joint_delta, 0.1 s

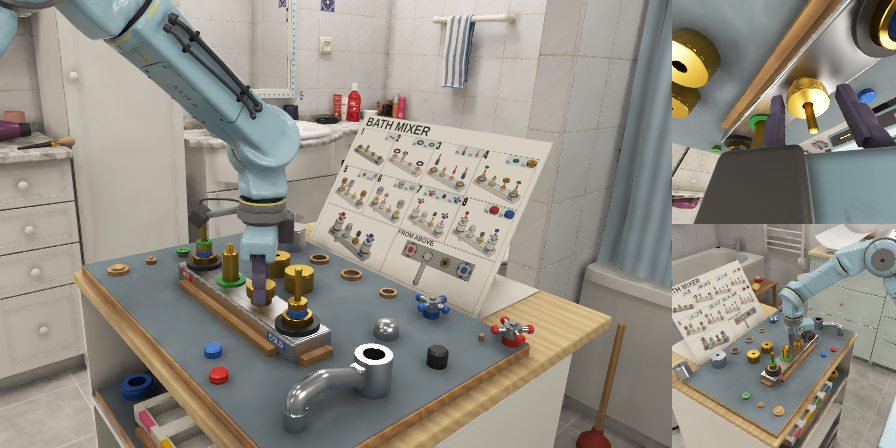R joints -8 33 -6 99 -10 56 23, 578 34 874, 0 1 -100, -63 -78 -1, 51. Torso joints 422. Base. Camera 188 -541 1179, 64 70 -30, 75 -66 4

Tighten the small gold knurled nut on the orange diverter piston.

R547487574522450488279500 B500500500
